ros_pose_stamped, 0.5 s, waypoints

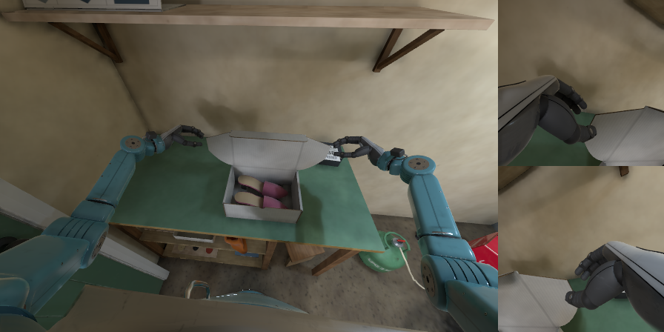R 609 -273 1058, 20 89 -42, 98 -18 9, 34, tips 15 22 125, 21 71 126, 4 71 125. L 610 258 1059, 20 -89 -41, -98 -18 -8, 35, tips 15 -22 124, 21 -72 126, 4 -72 125. Base. Head 6 48. Camera 113 8 1476, 67 7 -74, 10 -99 0
right_pose: {position: {x: 0.6093, y: -0.2734, z: 1.0576}, orientation: {x: -0.632, y: -0.556, z: -0.437, w: 0.316}}
right_gripper: {position: 0.0339}
right_thumb: {thumb_x: 0.0151, thumb_y: 0.0223, thumb_z: 0.1246}
right_index: {index_x: 0.0211, index_y: 0.0712, index_z: 0.1255}
right_middle: {middle_x: 0.0043, middle_y: 0.0713, middle_z: 0.1255}
left_pose: {position: {x: 0.6096, y: 0.2581, z: 1.0586}, orientation: {x: 0.632, y: -0.555, z: 0.437, w: 0.319}}
left_gripper: {position: 0.0346}
left_thumb: {thumb_x: 0.0150, thumb_y: -0.0220, thumb_z: 0.1243}
left_index: {index_x: 0.0208, index_y: -0.0715, index_z: 0.1257}
left_middle: {middle_x: 0.0039, middle_y: -0.0718, middle_z: 0.1253}
base: {forward: 0.0000, left: 0.0000, turn_left: 0.000}
head: {pan: 0.105, tilt: 0.837}

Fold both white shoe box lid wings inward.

right_pose: {position: {x: 0.6088, y: -0.2691, z: 1.0552}, orientation: {x: -0.634, y: -0.554, z: -0.438, w: 0.315}}
right_gripper: {position: 0.0343}
right_thumb: {thumb_x: 0.0153, thumb_y: 0.0226, thumb_z: 0.1247}
right_index: {index_x: 0.0211, index_y: 0.0714, index_z: 0.1256}
right_middle: {middle_x: 0.0043, middle_y: 0.0715, middle_z: 0.1256}
left_pose: {position: {x: 0.6094, y: 0.2535, z: 1.0561}, orientation: {x: 0.632, y: -0.554, z: 0.441, w: 0.314}}
left_gripper: {position: 0.0334}
left_thumb: {thumb_x: 0.0150, thumb_y: -0.0245, thumb_z: 0.1243}
left_index: {index_x: 0.0208, index_y: -0.0691, index_z: 0.1257}
left_middle: {middle_x: 0.0039, middle_y: -0.0693, middle_z: 0.1253}
base: {forward: 0.0000, left: -0.0001, turn_left: 0.000}
head: {pan: 0.107, tilt: 0.838}
